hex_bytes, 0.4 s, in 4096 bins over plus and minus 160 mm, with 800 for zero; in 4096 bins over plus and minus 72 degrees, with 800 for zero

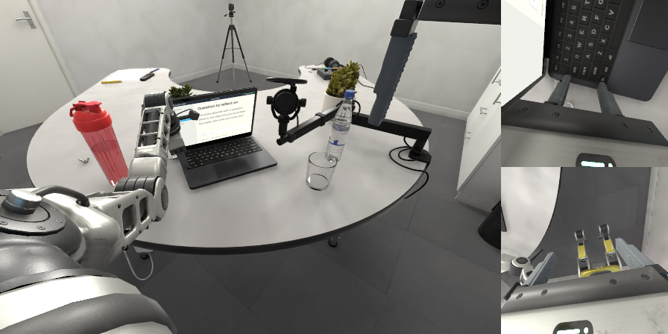R 169 88 163, 0 100 0, 77 0 -64, 110. L -227 438 614, 8 98 18, 42 13 -90, 51. Camera 471, 0 61 79, 100 0 0

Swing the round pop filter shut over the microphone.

80080080080080080000081282778E82684F7B793B
